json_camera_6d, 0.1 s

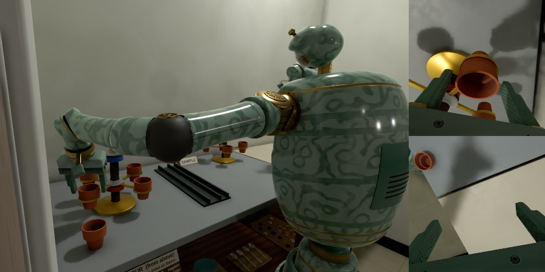R 462 -129 1200, -4 98 20, -49 -20 85, 110. L -341 154 666, -9 86 51, -99 -1 -16, 72. Base. Camera 408, 4 -98 -20
{"right": {"position": [0.462, -0.129, 1.200], "rotation": [-0.868, 0.065, -0.492, -0.495, -0.199, 0.846], "gripper": 0.110}, "left": {"position": [-0.341, 0.154, 0.666], "rotation": [0.137, 0.516, -0.845, -0.986, -0.006, -0.164], "gripper": 0.072}, "base": [0.000, 0.000, 0.000]}

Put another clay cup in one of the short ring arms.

{"right": {"position": [0.462, -0.129, 1.200], "rotation": [-0.868, 0.065, -0.492, -0.495, -0.199, 0.846], "gripper": 0.110}, "left": {"position": [-0.339, 0.130, 0.653], "rotation": [0.138, 0.509, -0.850, -0.986, -0.007, -0.164], "gripper": 0.072}, "base": [0.000, 0.000, 0.000]}
